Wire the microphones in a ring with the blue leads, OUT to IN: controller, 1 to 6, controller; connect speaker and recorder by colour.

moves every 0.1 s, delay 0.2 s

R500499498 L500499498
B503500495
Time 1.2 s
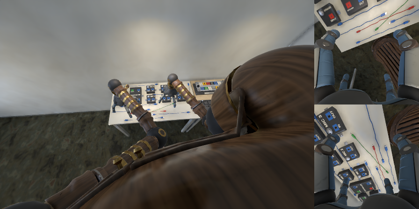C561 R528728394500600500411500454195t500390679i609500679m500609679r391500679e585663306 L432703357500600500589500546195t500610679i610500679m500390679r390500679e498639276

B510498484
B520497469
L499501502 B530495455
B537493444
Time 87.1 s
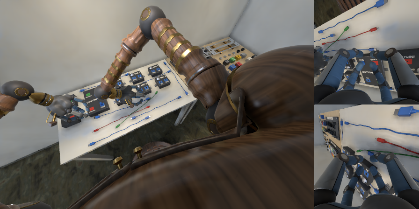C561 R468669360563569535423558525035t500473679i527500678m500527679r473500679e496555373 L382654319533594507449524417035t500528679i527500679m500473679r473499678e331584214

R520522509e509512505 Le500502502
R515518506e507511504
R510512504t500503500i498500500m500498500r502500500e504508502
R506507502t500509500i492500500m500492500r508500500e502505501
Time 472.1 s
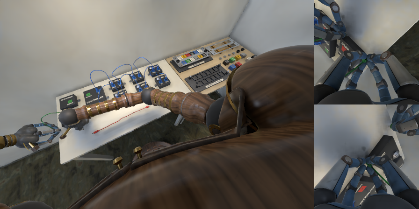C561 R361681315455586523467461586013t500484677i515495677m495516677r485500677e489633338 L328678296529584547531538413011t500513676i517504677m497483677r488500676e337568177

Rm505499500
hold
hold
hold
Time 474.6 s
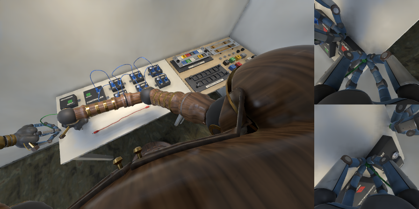C561 R360681315455586523467460586014t500484677i516497678m497517678r484500677e488633338 L329678296529584547531538413011t500513676i517504677m497483677r488500676e338568177

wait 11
R505493499500499500500t500501500i496503498m503496498r501500500 L501493498500501500500
R510485500500497500500t500502499i495503497m503495497r503500499e504495509 L502485497500502500500
R516474503500492499500i494503497m503494497 L507474499500505501500
R521464506500487498500 L513465503500508501500e498482503
R524457510499483498500e507490513 L518457509499510500500e497476509
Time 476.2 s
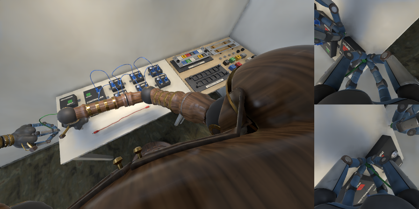C561 R362678315455586522465460585013t500485677i516497678m497517678r485500677e490632340 L329675296530584546530538412011t500513676i517504677m497483677r488500676e338567176

R524452513499480498500e516481529 L523453513499512500500e496477513
R523451514499479499500e515472536 L524452515500513500500e496479514
R521449515500480499500e513472531 L523451516500513500500e496480516
R519448514500481500500e511474524 L522451517500512499500e496482518
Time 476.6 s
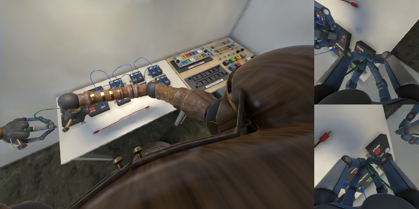C561 R370663318453588512448462576012t500485676i516497678m497517678r486500677e497628351 L334661298534584542519538409011t500513676i517504677m497483677r488500676e337556178

R517449515499482500500e510474522 L519453518500511499500e495485520
R511456520499484500500e507475518 L513460524501509499500e493491526
R502466527500488501500e504478514 L505469530501507499500e491497532
R491479537500493501500e500481510 L493482537500505499500e489504541
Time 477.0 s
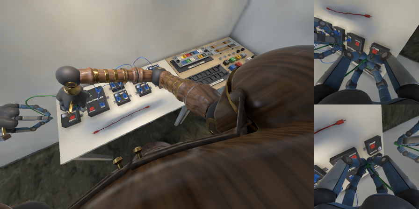C561 R379638325451587497426461555012t500485676i516497678m497517678r486500677e503616363 L345637306542584534500537407011t500513676i517504677m497483677r488500676e336545185

R483489544499496500500e494483506 L484491544e489509547
R478495547e490484503 L478497548501501499500e490512551
R477498548e488484502 L477499548e492513552
R478501547e487485500 L478501546e496514552
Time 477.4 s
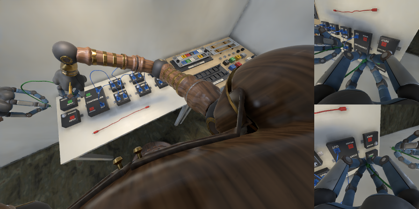C561 R377628338451587490420461546012t500485676i516497678m497517678r486500677e504607367 L343628320545584531493537408011t500513676i517504677m497483677r488500676e331545201

R479504544e485487498 L480504543e497516551
R483515536 L483514536e500519543
R488527527 L487527527e501523536
R493541517 L491540516
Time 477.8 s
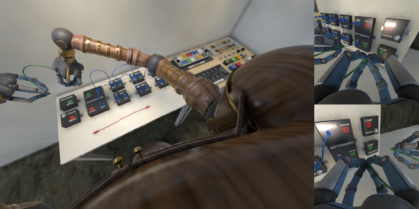C561 R365629360452587488419462545012t500485676i516497678m497517678r486500677e498600367 L332629342547583530492538408011t500513676i517504677m497483677r488500676e330550222

R497549509 L495548508
R499549504 L498547504e502530515
R500543503 L499542503
R501534502 L500533502
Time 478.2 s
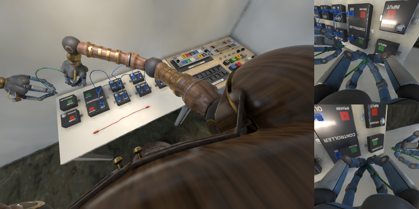C561 R361645369452587489420462546012t500485676i516497678m497517678r486500677e497605364 L327645351547583530492538408011t500513676i517504677m497483677r488500676e330563233

R501525500501500501500e498508495 L501525500
R501517499t500501500 L501516499
R502510499 L502510499
R502504499 L502504499
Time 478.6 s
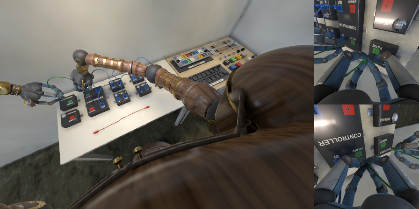C561 R360661371452587489420461545012t500485676i516497678m497517678r486500677e497612361 L327661352546583531493538408011t500513676i517504677m497483677r488500676e331572237

L501500499
hold
Rr503500498
R501500499
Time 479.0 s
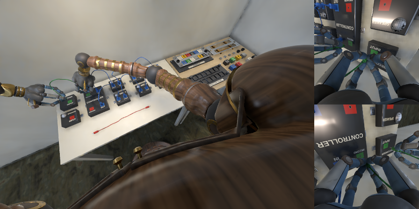C561 R360664371451587490420460545011t500486677i516497678m497517678r486500677e498613360 L327664352546583531493538408011t500513676i517504677m497483677r488500676e331574237

R501503500499499500500 L501502500500501501500
R502506500499497499500r502500499 L501506500500503501500
R502508500498496499500 L500509501499506500500
R502510500497495499500 L500510501499507500500e506510522
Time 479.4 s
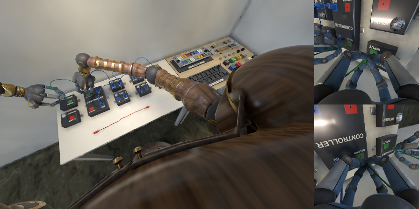C561 R360666371452587488419461545011t500486677i516497678m497517678r486500676e497613360 L326665352546584530491538408011t500513676i517504677m497483677r488500676e331574237

R502509500 L501509501500504500500e504508518
R502505500499498499500 L501505500500502500500
R502503499500499498500 L501502498499501502500
R500502499502500497500 L502501499498500505500
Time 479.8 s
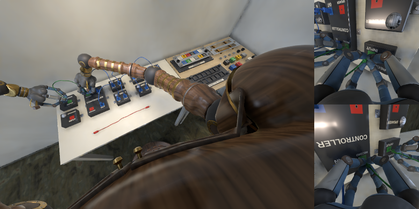C561 R360670371454587483416464541011t500486677i516497678m497517678r486500676e495613359 L326669353548584526485538409011t500513676i517504677m497483677r488500676e333577242

R500502498503500495500 L503500500496500509500
R500500499503500494500 L503499500494500511500
R500500499502500496500 L502498500496500508500
R501500499 L502499500498500504500
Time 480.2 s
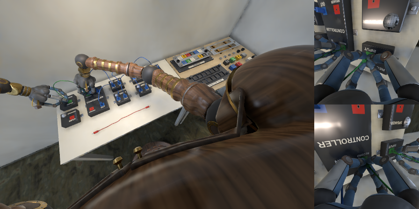C561 R360671371459590485414468539011t500486677i516497678m498517678r486500676e492611358 L326670353540589522481532407010t500513676i517504677m497483677r488500676e333574244

R502500500500501499500m502494497
hold
R501499499500500500500
hold
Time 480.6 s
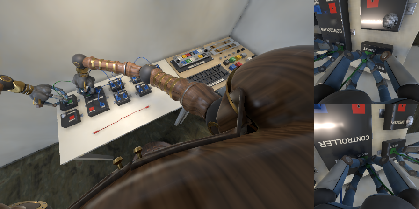C561 R360671371462591486413470540011t500486677i516497678m498517678r486500676e489609357 L326670353535592519479528406010t500513676i517504677m497483677r488500676e333570245

hold
hold
hold
R501500499t500503498i491502495m502491495r505500497 Lt500498499i491496496m503508496r505500498
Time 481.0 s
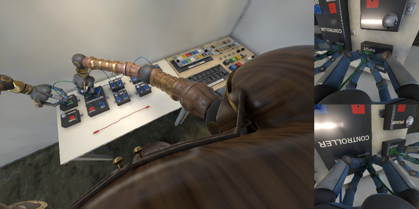C561 R360671371462591486413470540011t500486677i516497678m498517678r486500676e489609357 L326670353535591519479528406010t500513676i517504677m497483677r488500676e333570245

R501501499t500510494i480502489m502481489r515500491 L502500500t500490494i481496489m503519489r515500491
R501502499t500518488i470502479m502470480r526500482 L502502500t500483489i470496480m503530480r525500482
R501503499t500519487i468503477m503469478r527500480 L502503500t500483489i469496478m503530479r526500481
R501505499t500518488 L502504499m504530479
R501506499 L501504500
R500506499r526500482 L501505500
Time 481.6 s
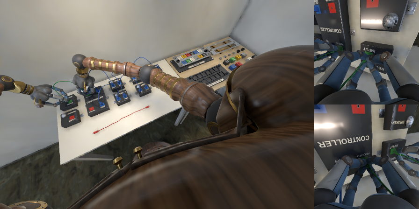C561 R359672371462591486413470540007t500488675i514497677m497515677r488500675e489609357 L326671353535591519479528406005t500510675i515504677m496485676r490500674e333570246

R500505499t500517489 L502505500
R501507499 L502506500e502504509
R500508499 L502507500
R500509499 L502507500
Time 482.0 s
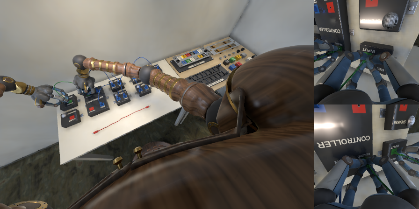C561 R359673371462591486413470540007t500488675i514497677m497515677r488500675e488609357 L326673353535591520479528406005t500510674i515504676m497485676r491499674e332572246

R500509498 L502508500
Li470494478m504530478
Li470495479m503530479
hold
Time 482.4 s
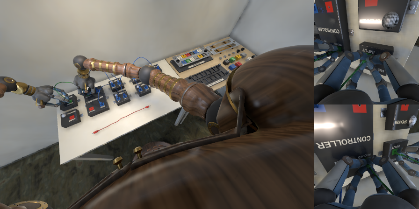C561 R359674371462591486413470540007t500488675i514497677m497515677r488500675e487610357 L325674354536591520479528406005t500510674i515505676m497485676r491499674e332572247

hold
R500503499 L502503500
R500502499t500513492i476502485m502476485r520500487 L502502500
R500501499501499497500t500505497i491501495m501491495r507500496 L502501500
R501500499502498494500t500499500i501500500m500501500r499500500 L502499500t500488492i477496485m503523485r519501487
R502499500504498491500m500501500 L501500499t500496498i492499496m501508496r507500496
R502499500505497489500t500498500i501500500m500502500r499500500 Lt500501500i501500500m500499500r499500500
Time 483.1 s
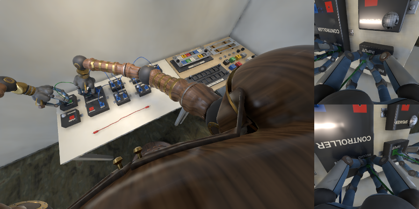C561 R359674371463592486413471539007t500488675i515497677m497515677r488500675e486609356 L326673353536591520479528406005t500510675i515505676m497485677r491499674e332571247

R503498501505497489500t500498500i501500500r498500500 L501501499t500501500i501500500m500499500r499500500
R503497501504497490500i500500499m500501499 L501501499t500502500i501500500m500499500r498500500
R503497501503498493500t500492501i508501499m501508500r491500501 Lt500503500i501499499m500499499r498500500
Rt500490502i509503499m502509501r489500502 Lt500507501i505499500m501495500r493500501
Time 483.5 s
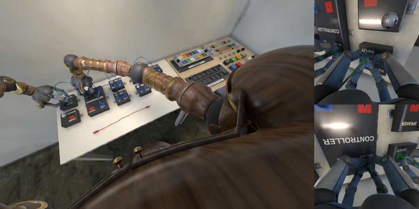C561 R360674371478597490407483534013t500486676i518497678m497518677r486500675e478601352 L326674353536591519479528406009t500511675i517505677m497483677r489499675e333571246

Rt500490502i510504500r490500503 Lt500509502i508496500m502492500r491501502
Rt500494502i505502502r493500503 Lt500509503i508495502m503493502r490501503
Ri501501501m501502501 L501499499t500506503i504497502m502497502r492501503
Ri499500501 Lt500504502
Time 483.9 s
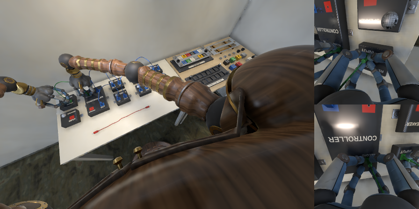C561 R361674372485599493406488532030t500476677i527499677m499526678r477500677e474598349 L326674353535591519479528406020t500518676i521504677m497479677r483499676e333571246

R500499498500500499500t500499500 Lt500505502m501500500
R499498498501499497500t500499500r499500500 Lt500506502i500499500r498500501
R498496496 Lt500506502r497500501
R497495494 Lt500506502
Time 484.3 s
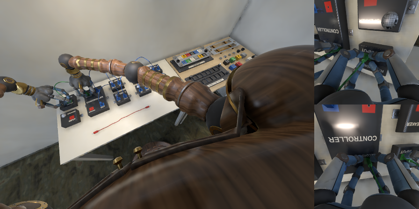C561 R361674371485599493406488532035t500473679i528500679m500528679r473500679e472597349 L326674353535591519479528406027t500522677i525501679m499475679r477500678e333571246

Lt500506503
R501497499 Lt500506503r497500501
Lt500507503r497500502
hold
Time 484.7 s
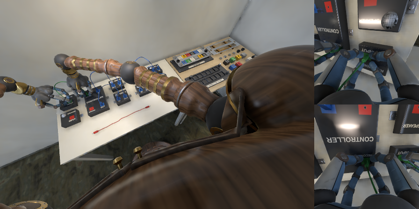C561 R359673370488599493405490531036t500472679i528500679m500528679r473500679e469595346 L326674353535591519479528406029t500523678i525500679m500475679r476500678e333571246

Lt500507503
hold
Lr497501501
R502499498 Lt500507503
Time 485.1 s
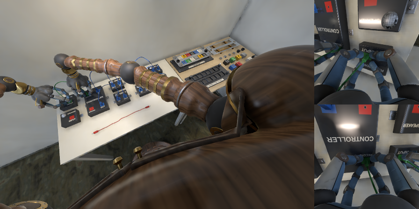C561 R359672370487599493405490531036t500472679i528500679m500528679r473500679e469595346 L326673353535592519479528406030t500525678i525500679m500475679r475500679e333571246

hold
hold
hold
R503499500t500504500i495500500m500495500r505500500e493494496 Lt500507504
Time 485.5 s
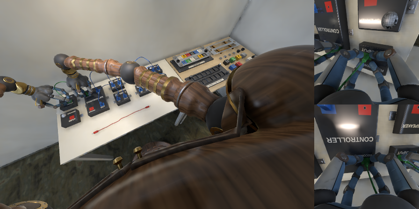C561 R359672370487599493405490531036t500472679i528500679m500528679r473500679e469595346 L326673353535592519479528406030t500525678i525500679m500475679r475500679e333571246

hold
Rt500504500i495500500m500495500
R503500500t500504500i494500500m500495500r505500500 Lr498500501
R502499500t500504500i495500500m500495500r505500500 Lt500508503
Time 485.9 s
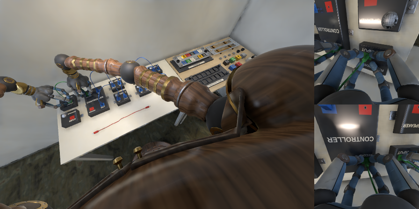C561 R359673370488599493405490531029t500476679i524500679m500524679r476500679e469594346 L326674353535592519479528406030t500525679i525500679m500475679r474500679e333571246

Rt500504500i494500500m500495500r505500500
Rt500505500i494500500m500495500r505500500 Lr499500501
R502499499t500504500i494500500m500495500r505500500
R502501499t500505500i494500499m500494500r505500500
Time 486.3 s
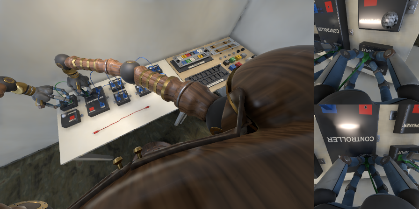C561 R359673370487599493405490531019t500480679i518500679m500519679r481500679e469595346 L326674353535592519479528406030t500525679i525500679m500475679r474500679e333571246

R502503499t500505500i498500499m500499499r506500499 Lt500508503
R503505499t500505500i499500499r501500499 Lr499500500
R503507499t500503498i492500496m500491496r507500496
R502508499t500511492i477500486m500477487r520500487
